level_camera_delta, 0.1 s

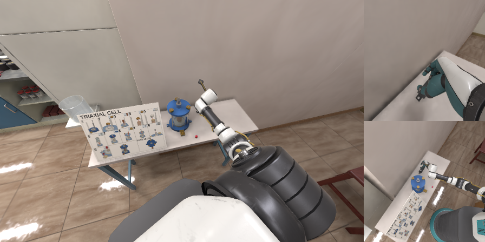R 160 580 694, -35 81 46, 80 0 61, 18, tips 15 23 124, 15 70 126, 6 43 74, -10 41 66, -22 39 59. Base. Head -35 50. Camera 714, 0 77 64, 100 0 0

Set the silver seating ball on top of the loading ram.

R500548500500500500499t500501500i500500500m500500500r500500500l500500500 B500500500
